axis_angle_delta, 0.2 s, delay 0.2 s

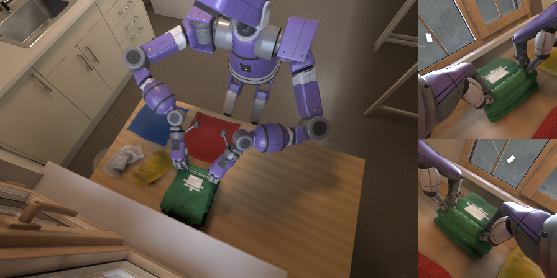R 567 -93 906, 26 22 -94, 92 23 31, 0, tips 20 36 124, 22 53 127, 4 49 126, -12 47 122. L 568 33 908, 26 -23 -94, -92 23 -31, 1, tips 14 -34 124, 22 -50 125, 3 -51 127, -13 -48 122. Base. Camera 786 194 1816, -37 -24 -90, -39 92 -8

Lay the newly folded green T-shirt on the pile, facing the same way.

right position: 0.0 0.0 0.6; rotation: -0.24 0.97 0.01 7.4; gripper: 3.9; thumb: -0.6 -1.8 0.0; index: -0.1 2.3 -0.1; middle: 0.0 2.4 -0.2; ring: -0.1 2.4 0.0
left position: -0.1 0.0 0.5; rotation: 0.29 0.96 0.00 7.4; gripper: 3.9; thumb: 0.1 1.6 0.1; index: -0.1 -2.6 0.0; middle: 0.2 -2.4 -0.2; ring: 0.0 -2.4 -0.1
base: 0.0 0.0 0.0
